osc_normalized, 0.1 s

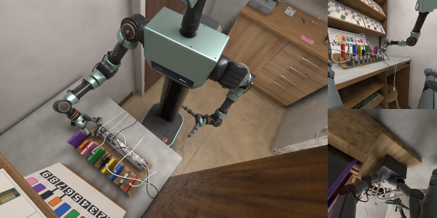R 490 -252 918, 0 68 -73, -86 -38 -35, 63, tips 0 -19 145, 12 104 128, -12 18 144. L 165 170 947, 56 -80 20, -81 -58 -5, 126, tips 0 96 132, 12 -103 128, -12 -103 128. Base. Camera 596 125 1848, -43 -11 -90, -47 88 12

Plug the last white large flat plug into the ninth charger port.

[0.000, 0.000, 0.000, 0.000, 0.000, 0.000, 0.02, 0.000, 0.000, 0.000, 0.000, 0.000, 0.000, 0.000, -0.004, 0.010, 0.000, 0.000, 0.000, 0.000, 0.000, 0.000, -1.00, 0.000, 0.000, 0.000, 0.000, 0.000, 0.000, 0.000, 0.000, 0.000, 0.000, 0.000, 0.000]
